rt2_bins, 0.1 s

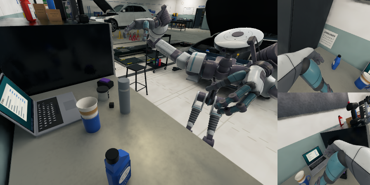R 491 -515 397, 81 11 -58, 24 -96 16, 102, tips 21 -2 154, 30 119 155, 6 122 154. L 711 -19 265, 29 -73 -62, -93 -37 1, 102, tips 22 2 155, 30 -119 156, 6 -121 155. Camera 1185 -49 514, -72 -45 -53, -54 84 2

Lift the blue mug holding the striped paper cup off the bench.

0 143 124 122 129 130 135 27 128 128 128 128 128 128 128 128 128 137 113 122 126 129 123 46 128 142 125 128 118 126 128 124 128
